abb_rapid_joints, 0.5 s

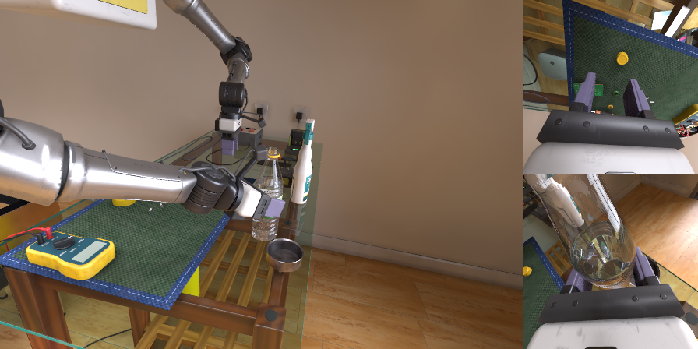R joints 28 34 -76 90 -34 -8 76, 465 -56 131, 58 70 -41, 77 -64 0, 59. L joints 37 54 -90 123 39 -73 83, 275 227 147, 0 0 -100, 10 -100 0, 46. Torso joints 533. Base. Camera 556 -590 421, -18 90 -38, 97 23 8
T_ROB_R: MoveAbsJ [27.6,34.3,-75.5,89.8,-34.4,-8.4,75.8], vmax, fine, tool0;
T_ROB_R: g_MoveTo 59.2;
T_ROB_L: MoveAbsJ [37.3,54.2,-90.2,123.2,39.3,-73.3,82.6], vmax, fine, tool0;
T_ROB_L: g_MoveTo 46.3;
Set_torso [533.2];
Set_base [0.0,0.0,0.0];

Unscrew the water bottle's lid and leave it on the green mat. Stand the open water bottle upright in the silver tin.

T_ROB_R: MoveAbsJ [31.7,33.3,-73.7,81.4,-32.0,-0.8,76.2], vmax, fine, tool0;
T_ROB_R: g_MoveTo 53.6;
Set_base [-0.2,0.0,0.0];
